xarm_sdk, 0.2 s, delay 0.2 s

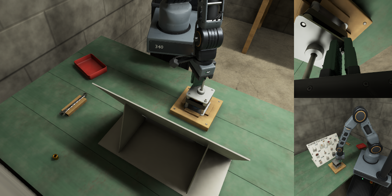R 357 119 912, 0 0 -100, -91 -41 0, 9. Base. Camera 967 16 1465, -66 -10 -74, -16 99 1
arm.set_servo_cartesian([357.4, 118.8, 911.9, -179.8, 0.1, -65.5])
arm.set_gripper_position(80)
base.move(0.0, 0.0, 0.0)

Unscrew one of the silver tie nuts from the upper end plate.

arm.set_servo_cartesian([358.2, 117.8, 911.8, -179.8, 0.1, -24.2])
arm.set_gripper_position(0)
